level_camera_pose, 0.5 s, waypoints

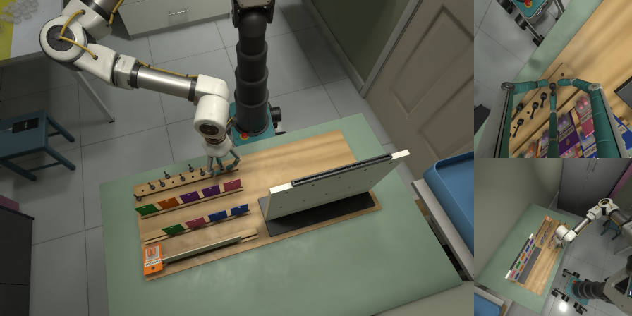R -80 853 390, 0 100 0, 44 0 -90, 23, tips 0 -18 199, 16 9 200, -15 10 200. Base. Camera 889, -3 90 44, 100 4 0
R480713347500600500544500410023t500500500i500500500m500500500 B500500500

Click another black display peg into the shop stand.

R480713347500600500544500410000t500508500i492495500m506495500
